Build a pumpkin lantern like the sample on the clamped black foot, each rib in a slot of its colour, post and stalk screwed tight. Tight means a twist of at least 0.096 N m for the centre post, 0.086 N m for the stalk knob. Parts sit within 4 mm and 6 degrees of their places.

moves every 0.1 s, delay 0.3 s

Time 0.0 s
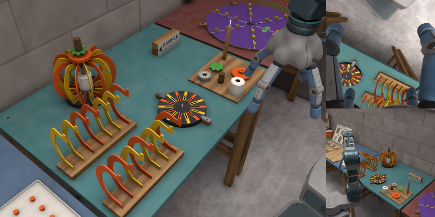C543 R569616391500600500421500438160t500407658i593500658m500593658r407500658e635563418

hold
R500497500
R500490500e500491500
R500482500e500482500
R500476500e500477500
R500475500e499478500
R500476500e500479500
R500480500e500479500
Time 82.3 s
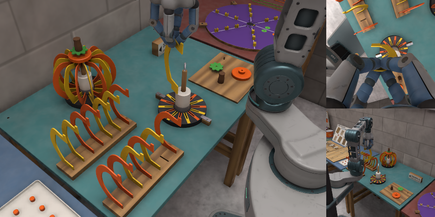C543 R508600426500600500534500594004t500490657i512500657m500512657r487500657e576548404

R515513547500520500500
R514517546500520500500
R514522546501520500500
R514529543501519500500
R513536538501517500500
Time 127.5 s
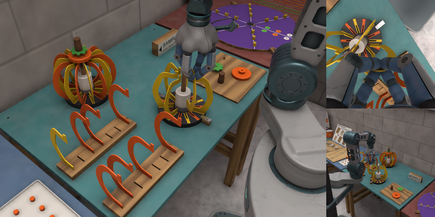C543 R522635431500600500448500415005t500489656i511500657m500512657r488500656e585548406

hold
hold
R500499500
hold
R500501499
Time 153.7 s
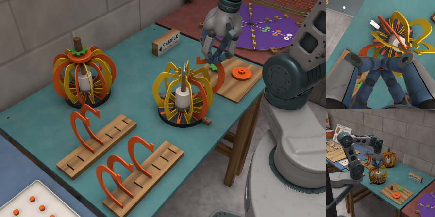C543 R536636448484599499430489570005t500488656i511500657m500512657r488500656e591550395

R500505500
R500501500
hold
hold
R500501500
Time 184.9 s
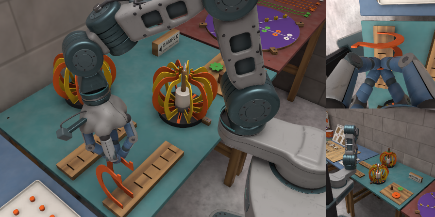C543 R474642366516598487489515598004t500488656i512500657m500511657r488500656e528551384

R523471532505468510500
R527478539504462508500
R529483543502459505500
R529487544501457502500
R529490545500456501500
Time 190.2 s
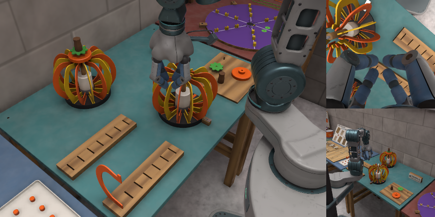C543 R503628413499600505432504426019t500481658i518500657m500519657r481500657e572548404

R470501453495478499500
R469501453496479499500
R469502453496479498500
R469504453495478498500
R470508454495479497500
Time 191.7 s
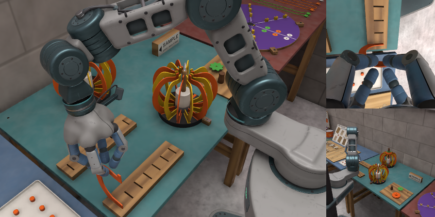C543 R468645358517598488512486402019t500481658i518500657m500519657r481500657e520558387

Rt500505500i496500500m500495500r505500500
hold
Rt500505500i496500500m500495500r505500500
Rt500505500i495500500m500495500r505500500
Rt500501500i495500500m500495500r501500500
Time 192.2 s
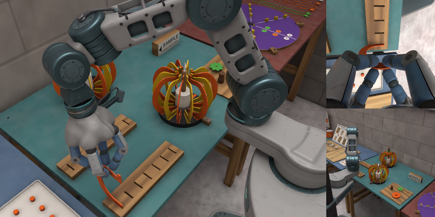C543 R468646358516598488511486402011t500485658i515500657m500515657r485500658e521558387

Rt500503498i497500498m500497498r504500498
Rt500507495i491500494m500490494r511500493
Rt500512494i485500491m500484490r518500490
R500499500t500512494i483500490m500483490r518500490
R500493500t500511494i484500491
R500484500
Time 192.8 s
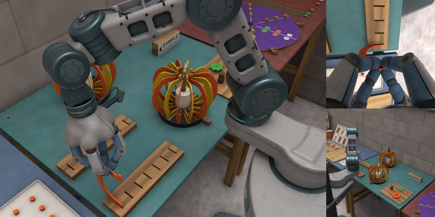C543 R468646358516598488511486402005t500488657i513500657m500512657r487500657e521558387

R503469503503502504500
R506458508507504509500
R513455517509507511500
R518458526509511509500
R522465535506515505500
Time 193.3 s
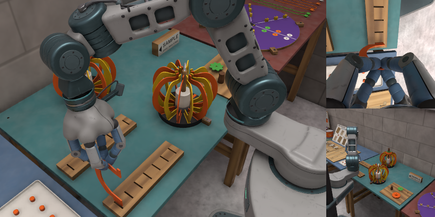C543 R468636359512599490510489401004t500489657i512500656m500512657r488500657e529554388

R525472541503517502500
R526479544501518500500
R527483546500519499500
R528486547500520499500
R528487547501520499500e531499516
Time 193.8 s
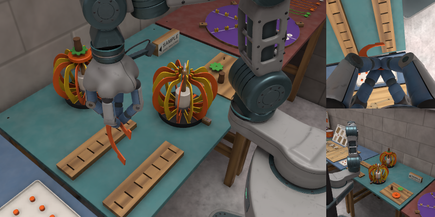C543 R479617376499600500486500401004t500489657i512500656m500512657r488500657e551548396

R528488546501519499500
R528488546500519499500
R528488546500520499500
R527488547500520500500
R528488547500519500500
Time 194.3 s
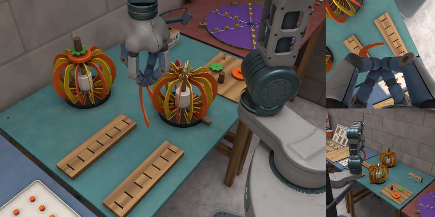C543 R493610401500600500452500412004t500489657i512500656m500512657r488500657e567548403

R528488546500519499500
R527487545500519500500
R527487546500519500500
R528488547500520500500
R528491547500520499500
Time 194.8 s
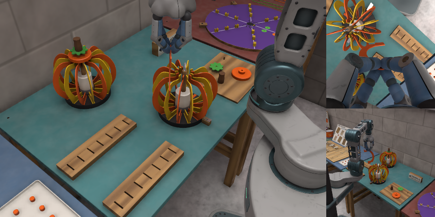C543 R510603428500600500422500438004t500489657i512500656m500512657r488500657e577548405

R527498547500520499500
R527506547500519500500
R525519542501517500500
R521532536501515500500
R515544526500511500500e506501511
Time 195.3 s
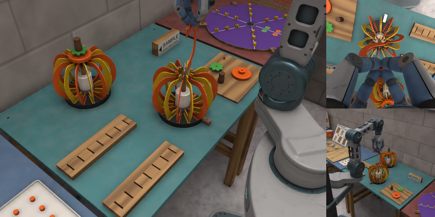C543 R523600451500600499406500467004t500489657i512500656m500512657r488500657e579548408

R510549517499507501500
R505545509497503504500
R501537503494501506500
R498528498492500507500
R495522495493500506500
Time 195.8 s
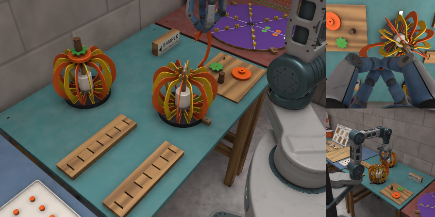C543 R532622466498600497401498487004t500489657i512500656m500512657r488500657e580548414

R492523491494500506500
R491526489495500505500
R494524492497500503500
R497518496
R499509499
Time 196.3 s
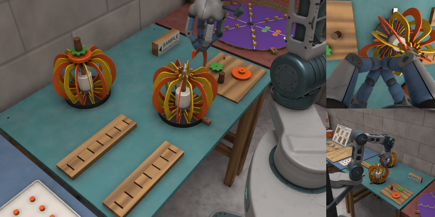C543 R530634463489598486401487489004t500489657i512500656m500512657r488500657e579549420

R500503500
hold
Rt500510495m499483490r517500490
hold
R500501501
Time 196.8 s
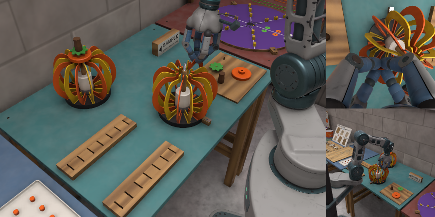C543 R529641462487598484402486489004t500489657i512500656m500512657r488500657e578550421

R500503502
R500506502500501500500
R500508500
R501506499
R500502500
hold
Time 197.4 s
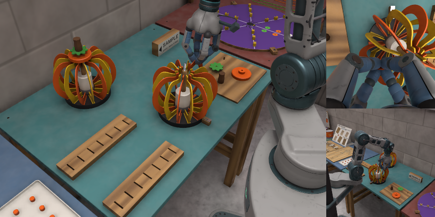C543 R529643462487598484402486490004t500489657i512500656m500512657r488500657e578550422

hold
R500504499t500507496i488500493m499487493r513500493
R501508499t500502499i496500498m500496498r504500498
R501507499t500499500i501500500m500501500r499500500
Rt500497500i503500500m500503500r497500500
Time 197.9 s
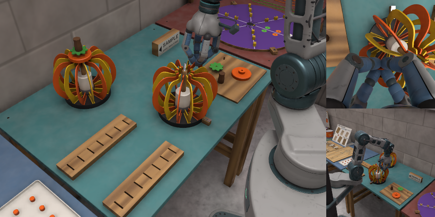C543 R529645462487598484402485490005t500488657i512500656m500512657r488500657e578550423

R500500500501500500500t500496500i505500500m500504500r496500500
R500500500i504500500
Rt500498500m500503500r497500500
R500498500t500498500
R499492500t500498500
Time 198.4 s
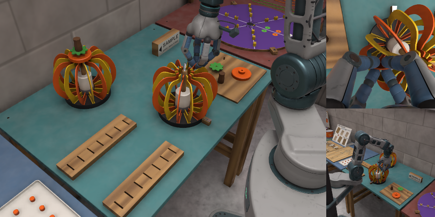C543 R529646462487598485402486490013t500484657i517500657m500516657r484500657e578550423

R499485500i501500500m500501500r499500500
R500482500
R501483500
R500489500
hold
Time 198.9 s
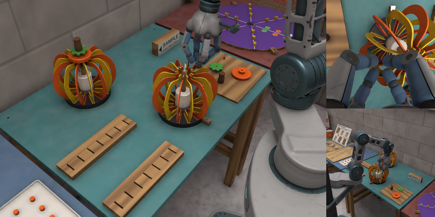C543 R529641462487598485402486490017t500482657i518500657m500518657r482500657e579550421

hold
hold
R502494501t500487500i513500500m500513500r487500500
R505489504501500499500t500475500i525500500m500525500r475500500
R516490511t500467500i534500500m500534500r466500500
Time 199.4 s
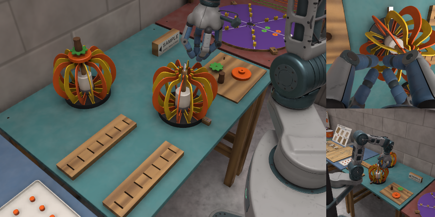C543 R529638462487598485402486490019t500481657i519500657m500519657r481500657e579549420

R526495518501500499500t500474500i528500500m500528500r472500500
R535502525501500499500
R539509528502500498500
R540515529504500497500
R539518528506500495500
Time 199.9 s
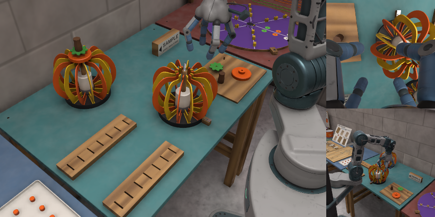C543 R541635471489598487401488489093t500444657i556500657m500556657r444500658e583550421

R539520527507500494500
R538522527507500494500
R537526526506500495500
R535529525505500496500
R531534523504500497500e508510522
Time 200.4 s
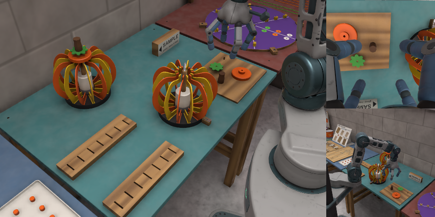C543 R562646486497600496401496488095t500443657i557500657m500557657r443500658e588551426

R528538520
R521541514
R512541509
R504532504
R502521501
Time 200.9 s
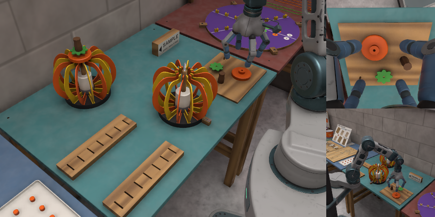C543 R576663496500600499401500488095t500443657i557500657m500557657r443500658e591557439

R500510500
hold
hold
hold
R500506500
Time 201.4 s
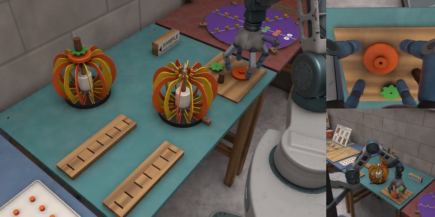C543 R577673497500600500401500488095t500443657i557500657m500557657r443500658e590561444

R500514500
R500517500
R500516500
R500509499
hold
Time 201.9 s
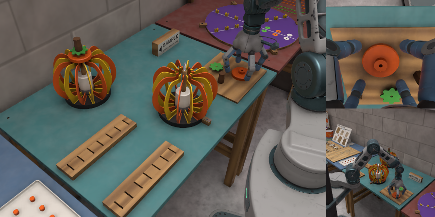C543 R577678497500600500401500488095t500443657i557500657m500557657r443500658e589562447

R499500500
hold
Rt500505500i495500500m500495500r505500500
hold
Rt500505500i495500500m500495500r505500500
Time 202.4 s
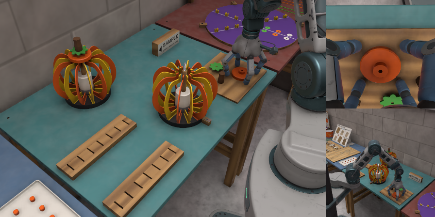C543 R577680497500600500401500488095t500443657i557500657m500557657r443500658e589563448

Rt500505500i495500500m500495500r505500500
Rt500505500i495500500m500495500r505500500
Rt500505500i495500500m500495500r505500500
Rt500505500i495500500m500495500r505500500
Rt500505500i495500500m500495500r505500500
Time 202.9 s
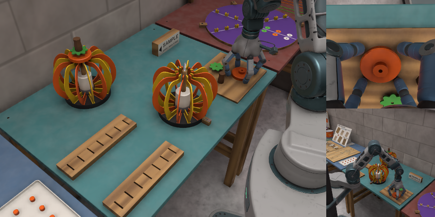C543 R577680497500600500401500488079t500452657i550500657m500549657r450500658e589563448

Rt500505500i495500500m500495500r505500500
Rt500499500i500500501m500501500r501500500
Rt500504499i493500499m500493499r507500499
Rt500510497i486500496m500485496r515500496
R500499500t500514496i480500494m500479494r520500494
R500493500
R500484499t500512497
R497469497
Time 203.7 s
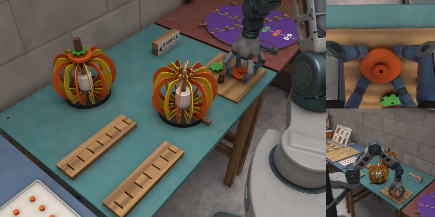C543 R577680497500600500401500488069t500457657i544500657m500545657r456500657e589563448

R493458494
R485453488
R479454483
R472459478
R467464474
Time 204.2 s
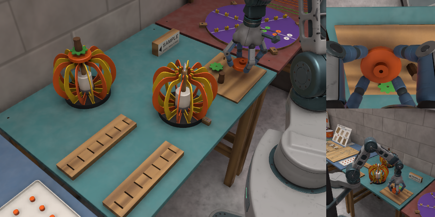C543 R573661493500600501401500488069t500457657i544500657m500545657r456500657e590556437

R464468471
R463472469e496494475
R461475468e496496478
R461477467e494496481
R460477467
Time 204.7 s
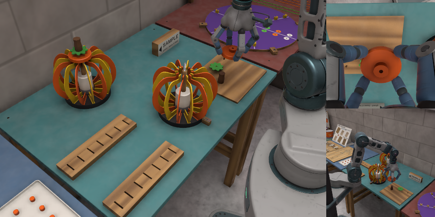C543 R555643479500600501401500488069t500457657i544500657m500545657r456500657e587550421

R460477468
R460478468
R459480467
R458483467499499500500
R461488468
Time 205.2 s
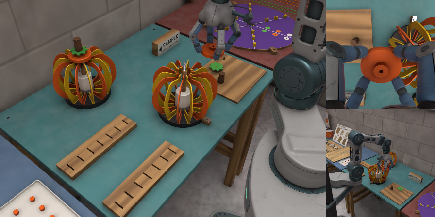C543 R537632463500600501401500489069t500457657i544500657m500545657r456500657e584548411

R469499475
R478509482
R489515491
R496516497
R500510500
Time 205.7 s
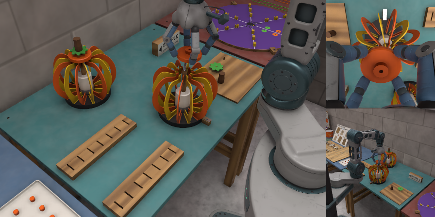C543 R518630448500600500401500488069t500457657i544500657m500545657r456500657e577548409

hold
hold
R503504499
R505508497
R507509496
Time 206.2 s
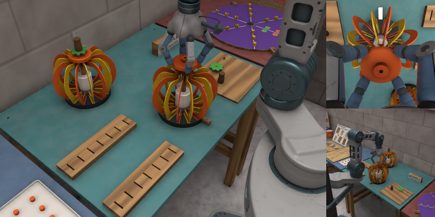C543 R518633448500600500401500488069t500457657i544500657m500545657r456500657e575548410

R508510495
R510514493
R513517492
R514518491
R515515491
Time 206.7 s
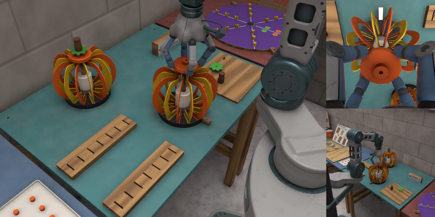C543 R519636447498600501401498488070t500458656i542500656m500547657r453500657e578548409

R517514489
R518516489
R517517490t500503499i491500498
R518516489i496500499r528500494
R519520489
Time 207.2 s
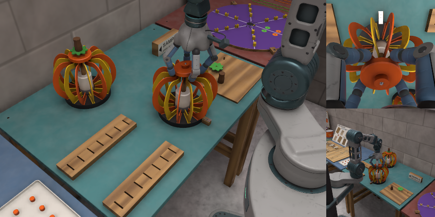C543 R522643445497600502401497488069t500468654i530500653m500556657r447500658e580548408

R520523488
R521526486
R520528488
R520531487
R521534487r526500494
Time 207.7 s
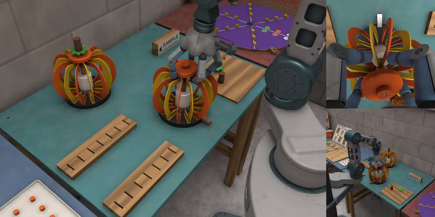C543 R526645443489599501401489488077t500468654i528500653m500564655r449500658e585548406

R499500501500500499500
hold
R500500501
hold
hold
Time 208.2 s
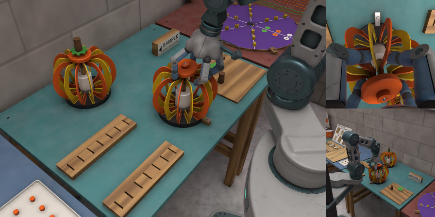C543 R525645443483599502402484487075t500468654i528500653m500562658r449500658e589549404

hold
R502501500500500498500
hold
hold
hold
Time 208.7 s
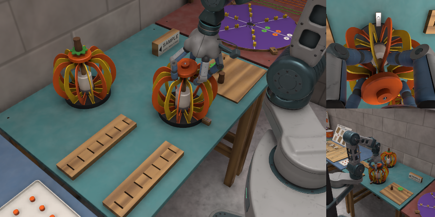C543 R525645443486599502402486487075t500468654i528500653m500562658r449500658e587548405

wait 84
Rt500490503i498500501m500475498r514500498
Rt500488503i503500502m500504500r493500500
Rt500489503m500506500r492500500
Rt500495501i506500502m500506500r492500500
Ri506500502m500502500
Ri503500502m500497500r501500500
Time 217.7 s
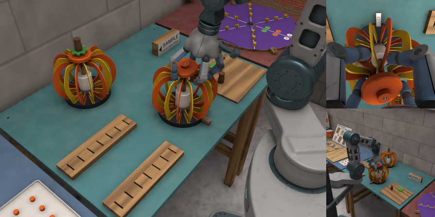C543 R526645443486599502402487487091t500457657i529500654m500566658r444500658e587548405

Rm500494500r504500500
R500500500i501500501m500492500
Ri501500501m500492500r503500500
Rm500492500r504500500
Rm500492500r506500499
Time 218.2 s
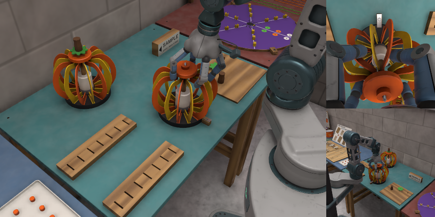C543 R526645443487599502402487487094t500455657i534500657m500567658r443500658e587548405

Rr508500499
hold
R500497500
R500495500r506500500
R500494500
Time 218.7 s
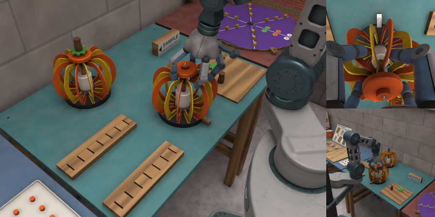C543 R526646443487599502402488487092t500455657i535500657m500566657r445500657e587548405

R501495500
hold
R500499500
hold
hold
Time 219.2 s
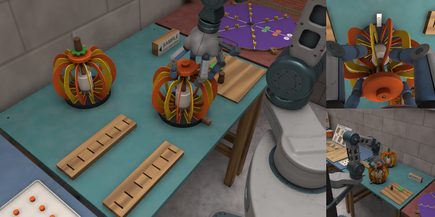C543 R526643443487599502402488487092t500455657i535500657m500566657r445500658e588548404

Ri505500500m500506500r492500500
Rm500508499
Rm500508499r492500500
Ri503500500m500506499r492500500
Rm500503500r492500499
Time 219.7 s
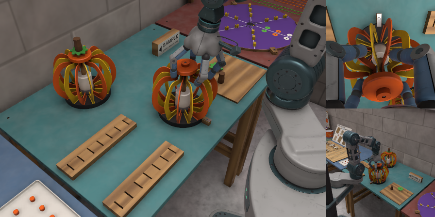C543 R526643443487599502402488487096t500455657i538500658m500570657r440500658e588548404

Rr495500500
Rm500501501r498500500
hold
hold
R500495500
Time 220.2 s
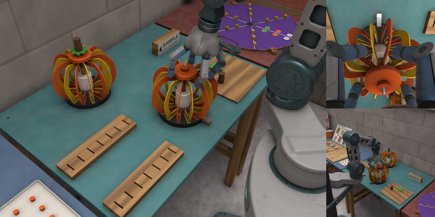C543 R526643443487599502402487487102t500455657i541500658m500576657r431500657e588548404

R500490500
R500487500
R500486500500500498500
R500484500499500494500
R499482500498500491500
R498484500498500492500
